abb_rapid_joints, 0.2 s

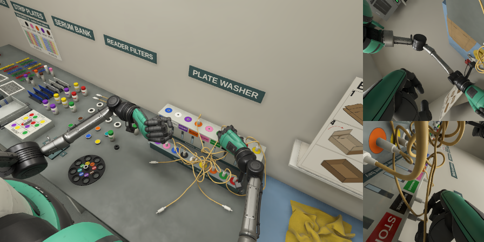R joints 36 41 -33 71 124 -33 -157, 670 -242 155, 96 9 -26, -8 100 5, 8, tips 18 31 107, 18 64 108, 7 42 73, -10 40 65, -21 40 59. L joints 27 13 -26 96 108 -65 -161, 462 -89 280, 54 -84 10, 84 54 0, 6, tips 17 -32 106, 18 -62 108, 6 -44 74, -10 -40 66, -21 -39 59. Torso joints 353. Base. Camera 77 -306 754, 63 32 -70, 51 -86 7
T_ROB_R: MoveAbsJ [35.6,40.6,-32.7,71.1,124.3,-33.4,-157.2], vmax, fine, tool0;
T_ROB_R: g_MoveTo 7.5;
T_ROB_R: Set_thumb [17.6,30.9,106.8];
T_ROB_R: Set_index [17.5,64.5,107.9];
T_ROB_R: Set_middle [6.6,42.4,73.4];
T_ROB_R: Set_ring [-9.7,40.5,65.1];
T_ROB_R: Set_little [-21.3,39.5,58.8];
T_ROB_L: MoveAbsJ [26.7,13.4,-26.4,96.4,108.3,-65.0,-160.8], vmax, fine, tool0;
T_ROB_L: g_MoveTo 5.9;
T_ROB_L: Set_thumb [17.5,-31.8,106.1];
T_ROB_L: Set_index [17.9,-61.9,107.6];
T_ROB_L: Set_middle [6.3,-43.6,74.1];
T_ROB_L: Set_ring [-9.8,-39.9,66.3];
T_ROB_L: Set_little [-21.5,-38.7,59.4];
Set_torso [352.8];
Set_base [0.0,0.0,0.0];

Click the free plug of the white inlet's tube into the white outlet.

T_ROB_R: MoveAbsJ [33.9,46.2,-33.9,79.5,122.1,-30.0,-151.5], vmax, fine, tool0;
T_ROB_R: g_MoveTo 6.4;
T_ROB_R: Set_thumb [17.7,31.2,106.9];
T_ROB_R: Set_index [17.8,63.3,107.8];
T_ROB_R: Set_middle [6.2,43.2,74.5];
T_ROB_R: Set_ring [-9.7,40.5,66.0];
T_ROB_R: Set_little [-21.2,39.6,59.4];
T_ROB_L: MoveAbsJ [26.6,13.4,-26.4,96.5,108.3,-64.9,-160.8], vmax, fine, tool0;
T_ROB_L: Set_thumb [17.5,-31.7,106.2];
T_ROB_L: Set_index [18.2,-62.0,107.5];
T_ROB_L: Set_middle [5.7,-43.6,73.9];
T_ROB_L: Set_ring [-9.9,-39.5,66.1];
T_ROB_L: Set_little [-21.3,-38.6,59.4];
Set_base [0.1,-0.1,0.0];
